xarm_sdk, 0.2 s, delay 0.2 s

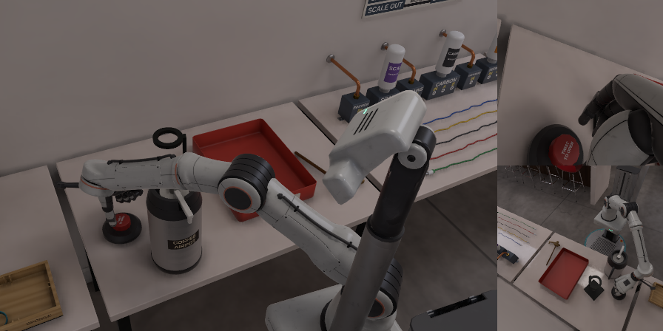R 657 478 860, -1 0 -100, 91 -42 -1, 48, tips 21 19 177, 21 113 178, 9 62 105, -14 57 93, -30 56 84. Base. Camera -402 531 1986, 68 -30 -67, -35 -93 7
arm.set_servo_cartesian([656.7, 477.5, 860.2, -179.4, 0.2, 65.0])
arm.set_gripper_position(297)
arm.move_thumb(21.0, 18.8, 176.8)
arm.move_index(21.1, 113.2, 178.1)
arm.move_middle(9.1, 62.2, 105.2)
arm.move_ring(-14.4, 56.6, 93.3)
arm.move_little(-30.2, 55.6, 84.5)
base.move(0.0, 0.0, 0.0)

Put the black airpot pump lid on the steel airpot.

arm.set_servo_cartesian([656.2, 476.6, 821.0, -179.4, 0.2, 65.0])
arm.set_gripper_position(226)
arm.move_thumb(21.1, 26.5, 176.8)
arm.move_index(21.1, 104.5, 178.1)
arm.move_middle(9.2, 61.8, 104.7)
arm.move_ring(-14.5, 56.8, 93.4)
arm.move_little(-29.8, 55.4, 84.4)
base.move(-0.1, 0.0, 0.0)
